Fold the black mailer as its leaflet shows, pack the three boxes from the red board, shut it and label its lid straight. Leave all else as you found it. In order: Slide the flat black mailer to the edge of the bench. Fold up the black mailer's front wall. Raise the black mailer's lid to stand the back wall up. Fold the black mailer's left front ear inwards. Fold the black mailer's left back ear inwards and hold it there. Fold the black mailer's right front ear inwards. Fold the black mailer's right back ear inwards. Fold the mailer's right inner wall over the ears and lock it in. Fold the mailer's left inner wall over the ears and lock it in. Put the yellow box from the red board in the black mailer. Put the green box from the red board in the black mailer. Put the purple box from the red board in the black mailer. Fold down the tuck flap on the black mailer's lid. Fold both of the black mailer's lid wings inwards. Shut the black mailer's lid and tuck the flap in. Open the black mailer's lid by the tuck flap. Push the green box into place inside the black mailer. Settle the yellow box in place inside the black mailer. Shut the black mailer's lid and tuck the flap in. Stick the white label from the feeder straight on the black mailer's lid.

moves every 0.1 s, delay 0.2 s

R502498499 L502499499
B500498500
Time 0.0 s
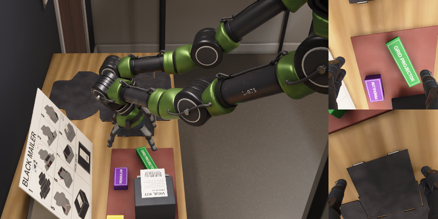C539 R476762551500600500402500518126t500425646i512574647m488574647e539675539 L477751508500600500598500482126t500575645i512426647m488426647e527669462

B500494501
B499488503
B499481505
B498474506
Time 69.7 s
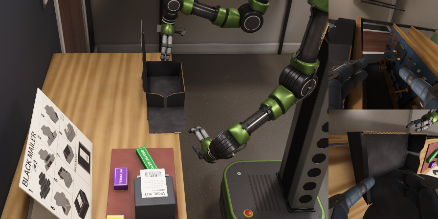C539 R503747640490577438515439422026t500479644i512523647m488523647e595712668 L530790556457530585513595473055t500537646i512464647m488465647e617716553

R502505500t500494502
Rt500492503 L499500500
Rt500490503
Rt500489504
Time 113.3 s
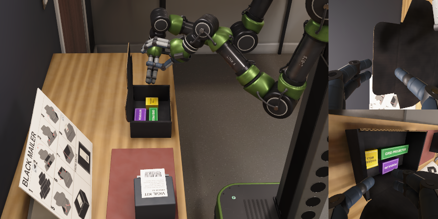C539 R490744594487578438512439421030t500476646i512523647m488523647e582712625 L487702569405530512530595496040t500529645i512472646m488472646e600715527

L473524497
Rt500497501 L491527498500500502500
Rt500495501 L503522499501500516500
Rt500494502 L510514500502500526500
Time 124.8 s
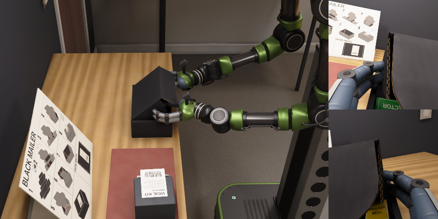C539 R495746595400507503504507600000t500491644i512506644m488505645e630715633 L496745545401507492492493599000t500510643i512496643m488496645e633715514

hold
R499500500501499500500t500520489i500486494m500486493
R499499502504496500500t500510495i500493498m500493497
R499499505507492500500t500499500i500499500m500501500
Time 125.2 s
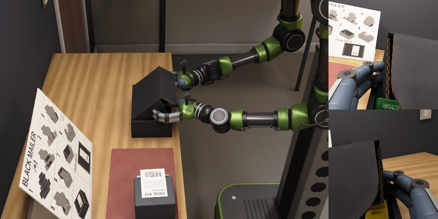C539 R495746595400507503504506600000t500491644i512506644m488505645e630715633 L496745545401507492491493599000t500510643i512495643m488496645e633715514

R499499506t500498500i500501500m500502500
Rt500498500i500503500m500502500
Rt500497500i500503500m500503500
R500500500501499500500t500493500i500508500m500509500
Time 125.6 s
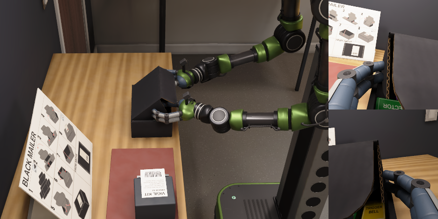C539 R495746597400507498498501600001t500489644i512507644m488508645e630715632 L496745545401507492491493599000t500510643i512495643m488496645e633715514

R500500500t500493501i500509502m500510501
hold
Rt500497501
Ri500502501
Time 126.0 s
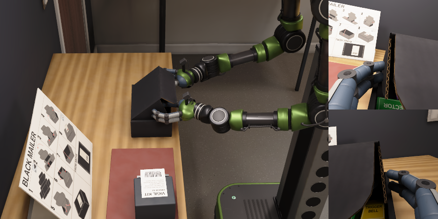C539 R495746597400507496496500600016t500482645i512515645m488516646e630715632 L496746545401507492491493599000t500510643i512496643m488496645e633715514

Li500512496m500516492
R502500500t500499500i500501500
R512499501i500501500
R527498503t500501500i500499500
R546495511t500501500i500499500m500499500
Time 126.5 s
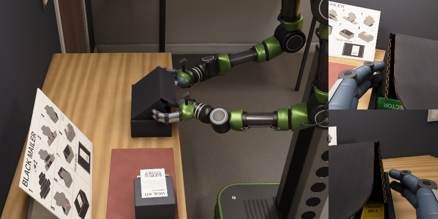C539 R495746597400507496496500600021t500480645i512518647m488519646e630715632 L496746545401507492491493599000t500510643i512496644m488496645e633715514

R557492521500499499500
R546486535501498494500
R526481546503496488500
R503473547505494481500i500501500
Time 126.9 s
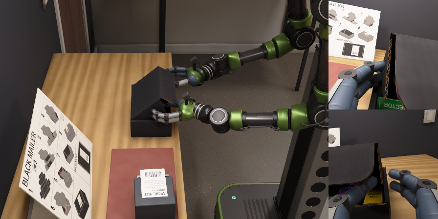C539 R510744601400509495495500600019t500481645i512518646m488518646e645711633 L496746545401507492491493599000t500510643i512496644m488496645e632715514

R483461537507491474500
R468452521509490468500
R455450498511489463500
R449457476512490460500
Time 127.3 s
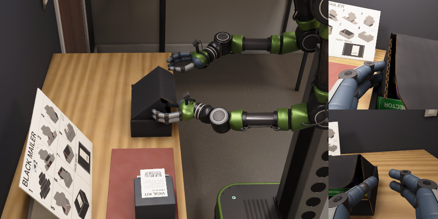C539 R510735611404525488487498599020t500481645i512518647m488518646e647710625 L496746545401507492491493599000t500510643i512496644m488496645e632715514

R446470455512490459500
R447483441511490458500
R451498431511489459500
R457511427510489462500
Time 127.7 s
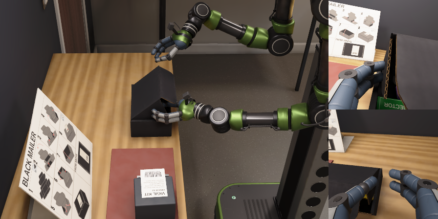C539 R495724605424562482474496596020t500481645i512518647m488518646e619717628 L496746545401507492491493599000t500510643i512496644m488496645e632715514

R470529430507492473500
R483541440
R494537459
hold
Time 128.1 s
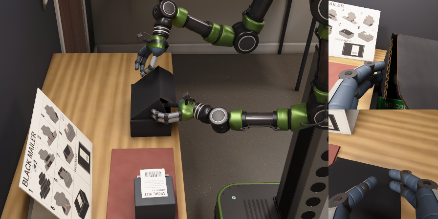C539 R481729584454587482463500593020t500481645i512518647m488518646e582712624 L496746545401507492491493599000t500510643i512496644m488496645e633715514

hold
R501503498
hold
Li500510495m500517490
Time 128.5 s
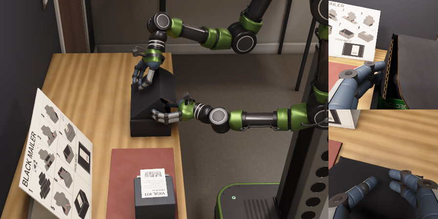C539 R480737576457588482463500593020t500481645i512518647m488518646e579711621 L496746545401507492491493599000t500510643i512496644m488495645e633715514

hold
hold
hold
R501500501
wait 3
R502503503500499500500
R504506504500498500500 Lt500484492i500508497m500513493
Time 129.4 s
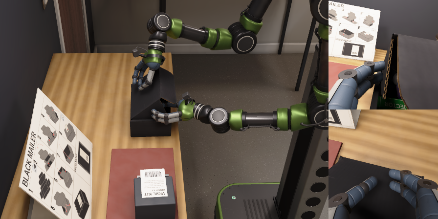C539 R480737576456588482463501593020t500481645i512518647m488518646e579711621 L496746545401507492491493599000t500510643i512496643m488495645e633715514

R505508505 L501501500496502499500t500494498i500503499m500505498
R506508503 L501500501493503499500t500501500i500499500m500499500
R505506502 L501500500493503499500t500502500i500498500m500498500
L501500501t500503500i500497500m500497500
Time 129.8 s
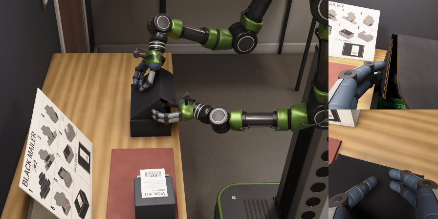C539 R481739577457588481461501592020t500481645i512518647m488518646e580711621 L496746545401507492492495600000t500511644i512496644m488495645e633715514

Lt500504500i500497500m500496500
Lt500507501i500490501m500489500
Lt500505501i500488502m500489501
Rm500501501 Li500491502m500493501
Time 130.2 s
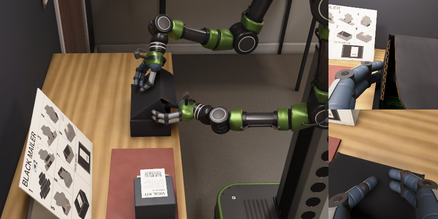C539 R481739577456588481461500592020t500481645i512518647m488518646e581711622 L496746545400508494494500600007t500515644i512491644m488490646e633715515

Lt500502501
Li500499501m500499500
hold
L503499500
Rm500501501 L513498502
L527497503500501500500
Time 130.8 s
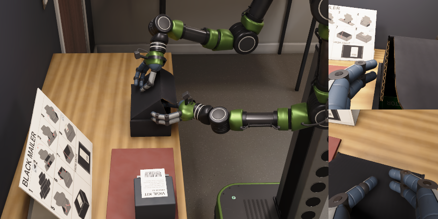C539 R481739577456588481461500592020t500481645i512518647m488518646e581711622 L496746545400507494494500600021t500520645i512481647m488481646e633715515

L545497504498503500500i500501500m500501500
L559495506496506499500
L563493508490513497500
Rm500502501 L561491512484520495500
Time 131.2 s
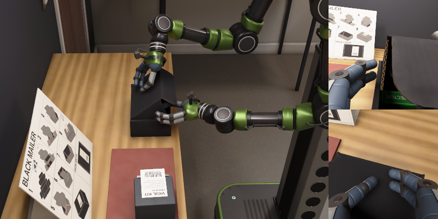C539 R481739577456588481461500592020t500481645i512518647m488517646e581711622 L501746545400508495495500600021t500520645i512481647m488481646e638714513

L543484523479527493500
L522476537475532491500
L501468548473534490500
Rm500501501 L487464551471535490500
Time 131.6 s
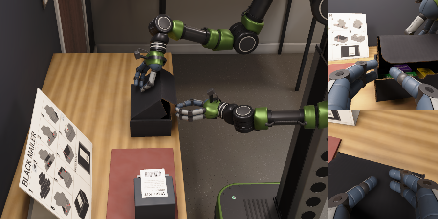C539 R482739577456588481461500592020t500481645i512518647m488518647e581711622 L520743548401511511512513598021t500520645i512482647m488482646e654709512

R502502501 L482477540476527491500
R503503501 L481496524484517494500
L484512510
R505504501 L488519504
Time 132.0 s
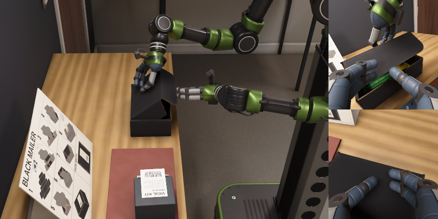C539 R482740577456588481461500592020t500481645i512518647m488518647e581711622 L519734564412526539546536581021t500520645i512482647m488482646e646712513

R505504501m500502501 L491519501
R505504501 L491519500
R505505501 L490518500m500499501
R505505501 L489517500
